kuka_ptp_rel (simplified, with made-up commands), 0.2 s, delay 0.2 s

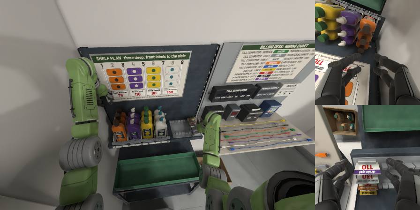R joints 24 13 21 76 148 117 28, 576 -388 971, 29 0 -96, 0 100 0, 89, tips 18 -53 147, 18 53 147, -18 52 147, -18 -53 147. L joints 5 24 79 31 119 150 40, 639 248 1295, 36 3 -93, -27 96 -7, 29, tips 19 23 147, 18 -23 147, -18 -23 147, -18 23 147. Torso joints 835. Base. Camera 119 -10 1691, 75 -8 -65, -11 -99 0

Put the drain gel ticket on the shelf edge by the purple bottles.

R: PTP_REL {A1 0.01, A2 0.02, A3 -0.05, A4 -0.05, A5 0.06, A6 -0.11, A7 0.03}
R: GRIP(89.7)
L: PTP_REL {A1 0.00, A2 0.04, A3 -0.05, A4 -0.01, A5 0.01, A6 -0.02, A7 0.02}
L: GRIP(29.3)
